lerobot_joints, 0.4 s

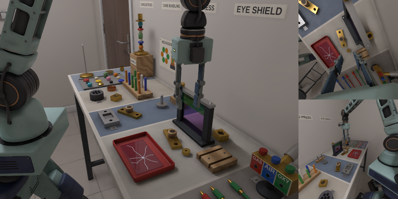R joints -4 20 -3 93 1 67 81, 521 14 180, 0 1 -100, 98 18 0, 42. Torso joints 345. Base. Camera 399 -592 461, 1 91 -41, 100 -2 -1
{"j1.pos": -3.5, "j2.pos": 20.2, "j3.pos": -2.5, "j4.pos": 92.9, "j5.pos": 1.3, "j6.pos": 66.9, "j7.pos": 80.5, "grip.pos": 30, "t1.pos": 344.9, "forward.pos": 0.0, "left.pos": 0.0, "turn_left.pos": 0.0}

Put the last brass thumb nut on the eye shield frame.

{"j1.pos": 1.7, "j2.pos": 26.5, "j3.pos": 1.6, "j4.pos": 101.1, "j5.pos": -1.1, "j6.pos": 52.1, "j7.pos": 51.6, "grip.pos": 30, "t1.pos": 345.0, "forward.pos": -0.1, "left.pos": 0.0, "turn_left.pos": 0.0}
